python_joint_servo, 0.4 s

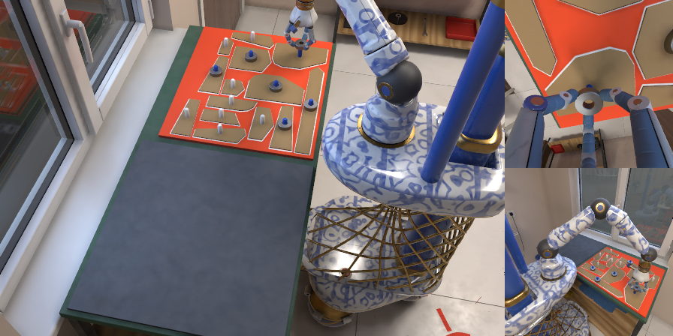R joints 38 49 -26 90 27 48 -31, 353 -429 76, 0 0 -100, 72 -70 0, 37, tips 0 -26 146, 23 13 146, -24 13 146. Torso joints 520. Base. Camera 233 1060 1233, 12 -61 -78, -98 -20 0
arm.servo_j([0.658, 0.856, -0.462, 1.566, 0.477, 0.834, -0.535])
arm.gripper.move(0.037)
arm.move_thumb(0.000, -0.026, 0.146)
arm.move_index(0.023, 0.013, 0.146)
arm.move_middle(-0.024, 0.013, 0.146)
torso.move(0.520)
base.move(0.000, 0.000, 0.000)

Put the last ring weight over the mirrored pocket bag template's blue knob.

arm.servo_j([0.676, 0.883, -0.438, 1.572, 0.498, 0.791, -0.554])
arm.gripper.move(0.022)
arm.move_thumb(0.000, -0.012, 0.140)
arm.move_index(0.004, 0.003, 0.137)
arm.move_middle(-0.004, 0.002, 0.136)
